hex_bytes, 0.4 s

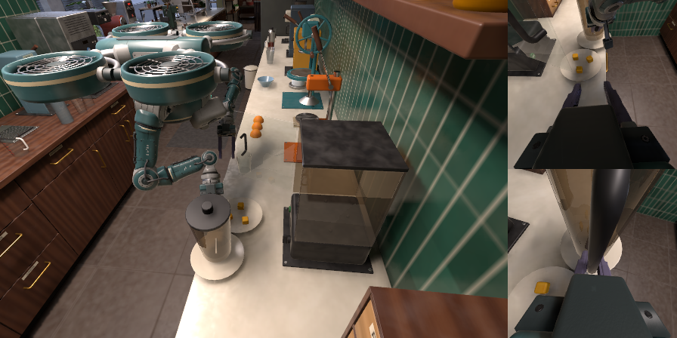R -159 695 564, 8 69 -72, -99 0 -12, 16. L -136 631 876, 1 60 -80, -100 0 -1, 44. Camera 798, -2 63 78, 100 3 0

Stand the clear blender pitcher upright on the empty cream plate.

7BF80083F8008627FFFFF800800800800800800733
